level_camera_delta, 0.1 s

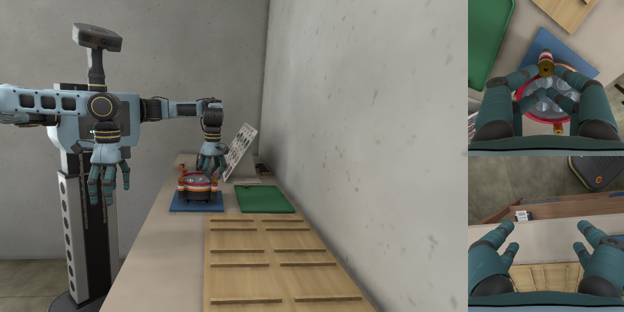R -307 260 635, 2 100 -1, -1 1 100, 87, tips 19 -52 131, 19 52 131, -19 52 131, -19 -52 131. L -69 295 930, 0 100 0, -77 1 -64, 18, tips 19 17 131, 19 -17 130, -19 -5 127, -19 7 127. Base. Camera 422, 1 23 97, 100 -5 0

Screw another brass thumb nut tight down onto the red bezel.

R500500500500500500501t500500500i500500500m500500500r500500500 L513501504500580500485t500489496i500520491m500506496r500493497 B500500500
